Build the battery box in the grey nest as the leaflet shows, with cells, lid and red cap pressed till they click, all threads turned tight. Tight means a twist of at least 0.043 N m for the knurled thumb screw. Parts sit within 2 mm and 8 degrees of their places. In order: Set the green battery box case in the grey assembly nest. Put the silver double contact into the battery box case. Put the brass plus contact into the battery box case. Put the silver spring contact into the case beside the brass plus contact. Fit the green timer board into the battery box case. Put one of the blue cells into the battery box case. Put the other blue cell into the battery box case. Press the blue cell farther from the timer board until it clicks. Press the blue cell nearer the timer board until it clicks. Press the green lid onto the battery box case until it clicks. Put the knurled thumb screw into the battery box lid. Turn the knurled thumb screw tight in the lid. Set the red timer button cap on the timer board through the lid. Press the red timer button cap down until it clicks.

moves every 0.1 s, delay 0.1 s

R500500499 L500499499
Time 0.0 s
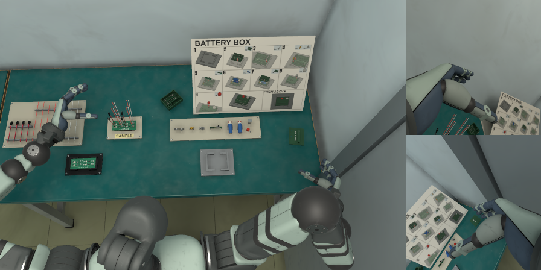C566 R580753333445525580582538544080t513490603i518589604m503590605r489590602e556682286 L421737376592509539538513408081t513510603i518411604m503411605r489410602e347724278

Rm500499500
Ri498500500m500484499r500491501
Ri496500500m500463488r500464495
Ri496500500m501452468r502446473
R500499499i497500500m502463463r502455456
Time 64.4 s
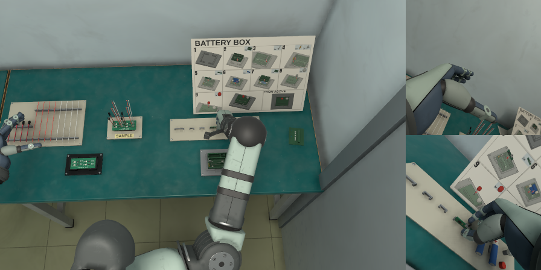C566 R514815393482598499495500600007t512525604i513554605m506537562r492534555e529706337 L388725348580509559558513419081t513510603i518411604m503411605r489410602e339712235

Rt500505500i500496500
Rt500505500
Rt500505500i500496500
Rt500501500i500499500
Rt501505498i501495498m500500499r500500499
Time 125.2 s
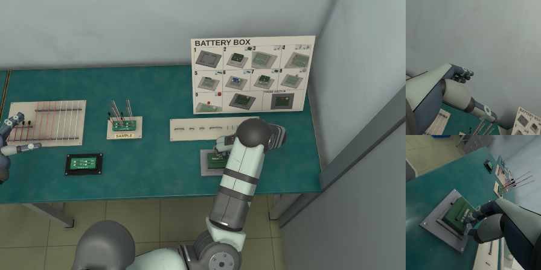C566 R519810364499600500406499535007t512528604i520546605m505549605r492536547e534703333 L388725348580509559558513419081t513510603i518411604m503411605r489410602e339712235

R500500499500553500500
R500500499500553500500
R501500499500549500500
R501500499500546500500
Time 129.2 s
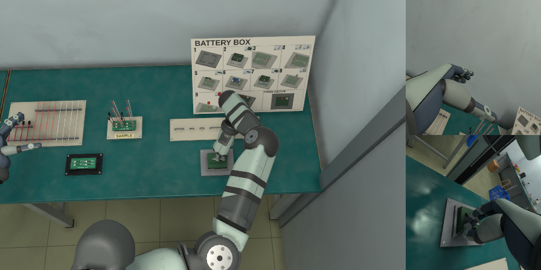C566 R519810364499600501449500414016t513523605i519550605m505552605r492536547e539724338 L388725348580509559558513419081t513510603i518411604m503411605r489410602e339712235

R500498499i501503500m500501500r500499504
R501495500r500500505
R501494500500495500500t500499499i501504500m500503500r500499505
R500496499500485500500r500499504
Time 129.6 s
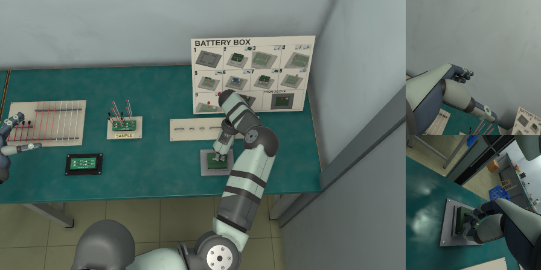C566 R520809364499600500454500411018t513524605i520554605m505554605r492535552e538723338 L389724348580509559558513419081t513510603i518411604m503411605r489410602e339712235

R499498500501471500500r500499504
R499498500501458500500
R499498500501450499500
R499498499501447499500
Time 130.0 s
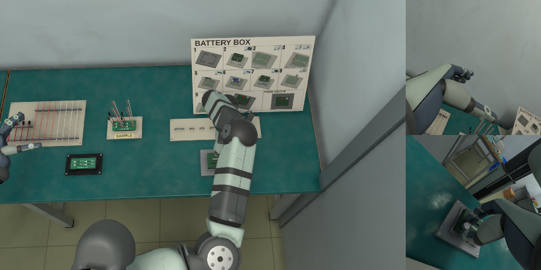C566 R519809365499600501517501401020t513523604i520556605m505556605r492534555e520718342 L388725348580509559558513419081t513510603i518411604m503411605r489410602e339712235

R500499498500446499500
R501499498500447499500
R501499499500448499500
R500499499501447500500
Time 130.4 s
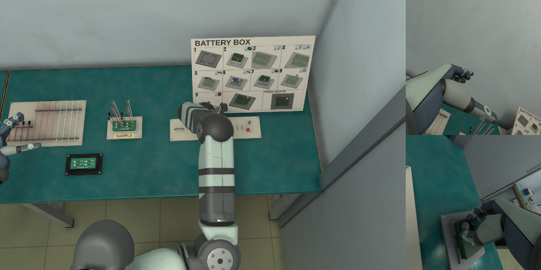C566 R519808364499600500576501436020t513523604i520556605m505556605r492534555e507709340 L388725348580509559558513419081t513510603i518411604m503411605r489410602e339712235

R500500499501447500500
R500500499501447500500
R501499499500447499500
R501499499500447499500
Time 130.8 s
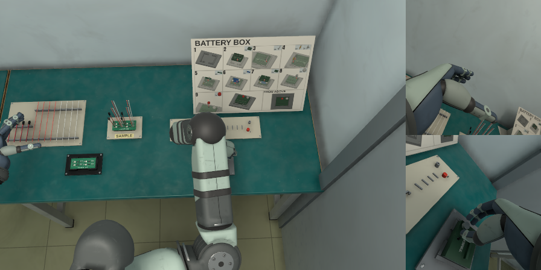C566 R519808364499600500598501521020t513523604i520556605m505556605r492534555e503699336 L388725348580509559558513419081t513510603i518411604m503411605r489410602e339712235

R501500499501447500500
R501500499501447500500
R501500499501451500500
R501499499501457500500e529490494
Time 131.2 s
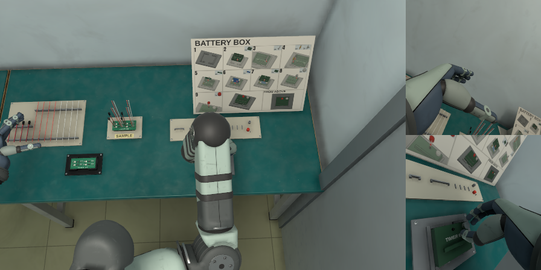C566 R519808364499600500563501577020t513523604i520556605m505556605r492534555e510694333 L388725348580509559558513419081t513510603i518411604m503411605r489410602e339712235

R502499500500462500500
R502500500500465500500
R501501499500466500500
R501500499500466500500
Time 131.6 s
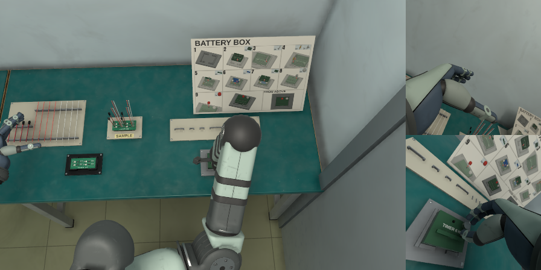C566 R519808364499600500515500599020t513523604i520556605m505556605r492534555e529692329 L388725348580509559558513419081t513510603i518411604m503411605r489410602e339712235

R501500500501464500500
R500500500501460500500
R500499499501456500500
R500499499501451500500
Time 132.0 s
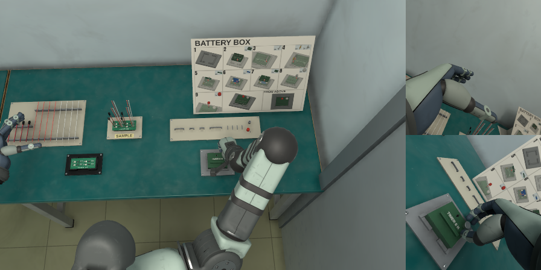C566 R520808364499600500459499591020t513523604i520556605m505556605r492534555e545695323 L388725348580509559558513419081t513510603i518411604m503411605r489410602e339712235

R500500500501448500500
R500500500500447500500
R500499499500446499500
R500499499501446499500
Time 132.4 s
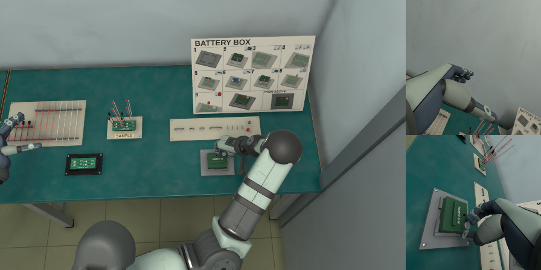C566 R520808364499600501406499534020t513523604i520556605m505556605r492534555e545700327 L388725348580509559558513419081t513510603i518411604m503411605r489410602e339712235

R500499499500446500500
R500499498500446500500
R499499498500448500500
R499499499500456499500
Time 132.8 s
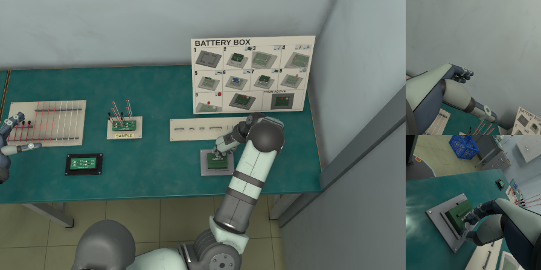C566 R520808364499600501414499449020t513523604i520556605m505556605r492534555e536708335 L388725348580509559558513419081t513510603i518411604m503411605r489410602e339712235

R499499499500467499500
R499499498500482500500
R500499498500494500500
hold
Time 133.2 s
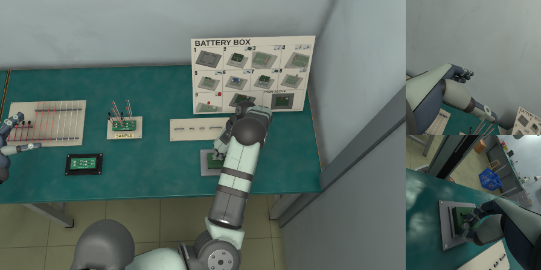C566 R519808364499600501429500430020t513523604i520556605m505556605r492534555e530711338 L388725348580509559558513419081t513510603i518411604m503411605r489410602e339712235

R501500499
hold
R501501499
R501503500
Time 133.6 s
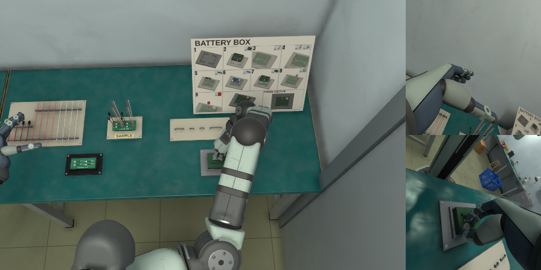C566 R520809364499600501428500430020t513523604i520556605m505556605r492534555e530711338 L388725348580509559558513419081t513510603i518411604m503411605r489410602e339712235

R501503500
R501503499
R500501499
hold
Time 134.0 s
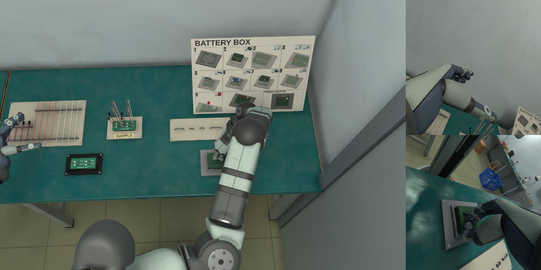C566 R520810365499600501428500431020t513523604i520556605m505556605r492534555e530713339 L388725348580509559558513419081t513510603i518411604m503411605r489410602e339712235

hold
Rt500502500i500498500m500498500
Rt500504500i500496500m500496500
hold
Rt500504500i500496500m500496500
Rt500503500i500496500m500496500
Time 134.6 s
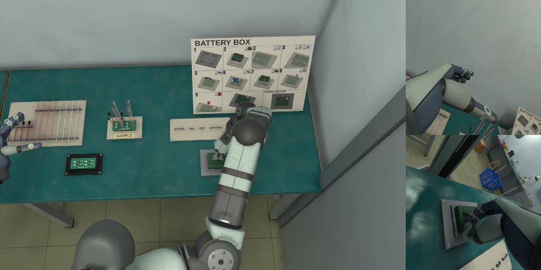C566 R520810365499600501428500431012t513527604i520551605m505552605r492534555e530713339 L388725348580509559558513419081t513510603i518411604m503411605r489410602e339712235

Rt500503500i500496500m500495500
Rt500503500i500496500m501500500
Rt499500500i499500500m500499500
Rt500505498i499499499m500497498r500500499
Rt500506498i499498499m500496498r500500497
R500500499499504500500
R500499498499514500500i499497499m500496499
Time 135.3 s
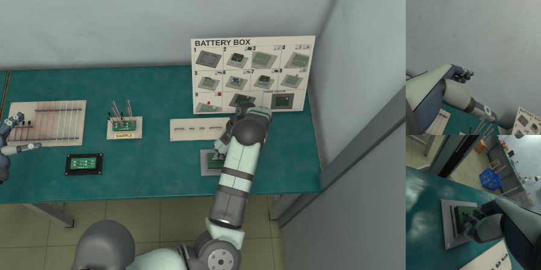C566 R520810365499600501428500431009t513528604i520550605m505550605r492534554e531713339 L388725348580509559558513419081t513510603i518411604m503411605r489410602e339712235

R500499498500527500500t501506499r500500498
R500500498500541500500r500500498e527486485
R500500498500550501500r500500498
R500500498500553501500
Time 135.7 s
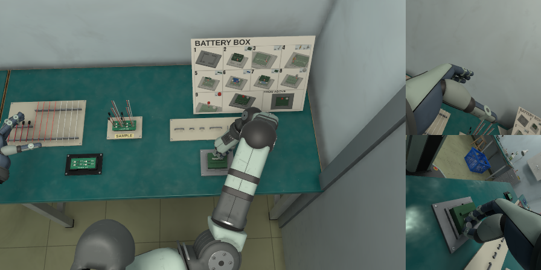C566 R519810364499600500402499482009t513528604i519549605m505550605r492534551e541707332 L388725348580509559558513419081t513510603i518411604m503411605r489410602e339712235

R500500498500553500500t501507497r500500498
R500500498500553500500t501508497i500497499m499496498
R500500498500553500500t501509497i500496499m499495498r500501498
R500500498499553500500
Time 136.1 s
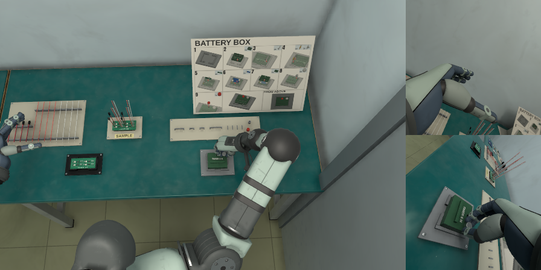C566 R519810364499600501418499558008t513528604i520549605m505550605r492534549e548700324 L388725348580509559558513419081t513510603i518411604m503411605r489410602e339712235

R500500498499553500500m500495498r500501498
R499499498500551500500
R499500498500547500500e480493508
R500500498500541500500
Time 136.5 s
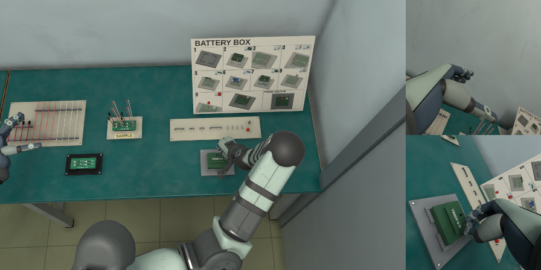C566 R519810364498600500473499596007t513529604i520549605m505550605r492535547e544696324 L388725348580509559558513419081t513510603i518411604m503411605r489410602e339712235

R500499498499536500500
R499499499499534499500
R499500499500534499500
R499500499500536500500
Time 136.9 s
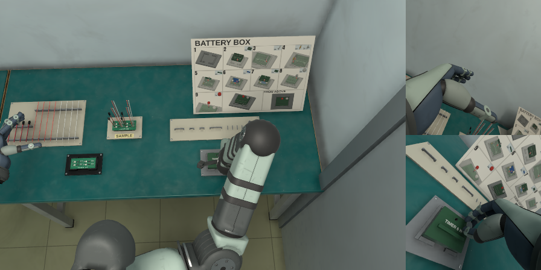C566 R519810364499600500533500595007t513529604i520549605m505550605r492535547e524694331 L388725348580509559558513419081t513510603i518411604m503411605r489410602e339712235

R499500500500537500500
R500500500499543500500
R500500500499549500500
R499500500500553500500t501506499i499497499r499501500
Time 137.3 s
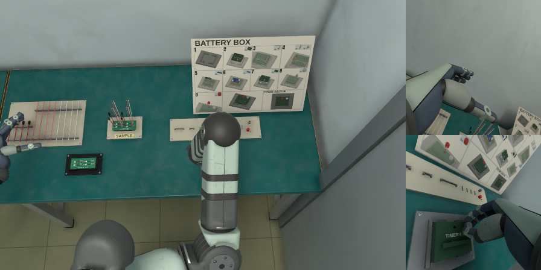C566 R519810364499600500582501557008t513529604i520549605m505550605r492535547e507697335 L388725348580509559558513419081t513510603i518411604m503411605r489410602e339712235

R499500500500554500500
R500500499499554500500t501507498i499496499m500494497
R500500499499554501500
R500500499500553501500
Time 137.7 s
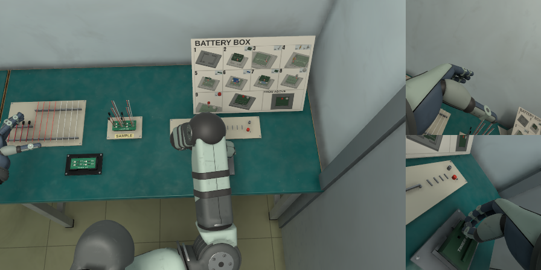C566 R519810364499600500599501489008t513529604i520549605m505550605r491536547e505704338 L388725348580509559558513419081t513510603i518411604m503411605r489410602e339712235

R500500499500553501500
R500500499499553501500
R501501499499553501500
R501501499500552501500
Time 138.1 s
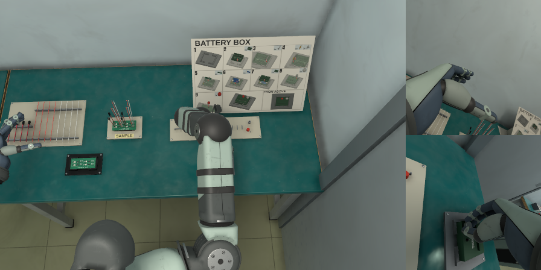C566 R519810364499600501553501415008t514529604i520549605m505549605r491536547e511714342 L388725348580509559558513419081t513510603i518411604m503411605r489410602e339712235

R500500499500552501500t499504499i499497499m500497499
R500500498499553501500
R500500497499552501500t499506498
R500500497499543500500i499496498m500496498
